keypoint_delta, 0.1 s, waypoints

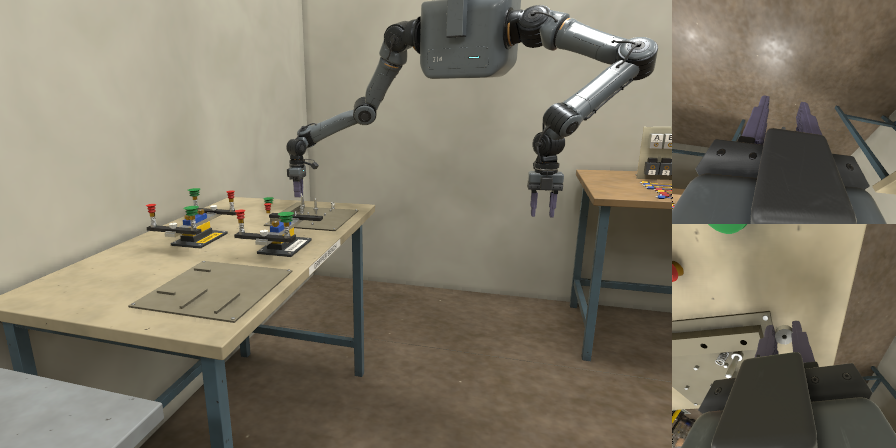R -180 492 2199, 0 100 0, 25 0 97, 24. L 616 407 1471, 0 100 0, -96 0 29, 41. Base. Camera 544, -1 28 96, 100 3 0

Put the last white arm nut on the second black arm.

R504458411512500510491501489 L499500499502500501502499501 B500499500
